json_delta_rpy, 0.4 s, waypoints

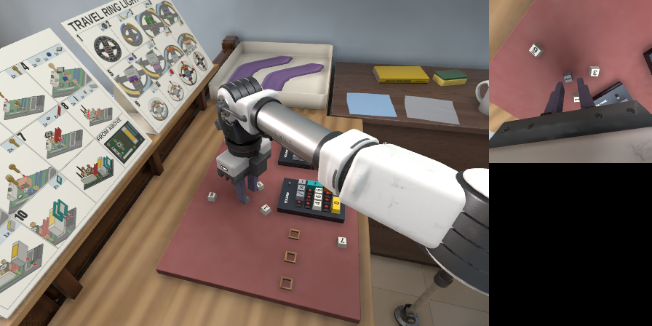R 746 67 925, 0 1 -100, -43 -90 -1, 26. Camera 606 467 1387, 25 -70 -67, -96 -29 -6

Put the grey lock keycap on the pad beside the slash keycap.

{"arm": {"position": {"x": 4.4, "y": 0.1, "z": 0.1}, "rotation": {"roll": -0.3, "pitch": 0.7, "yaw": -46.2}, "grip": 0.24}}
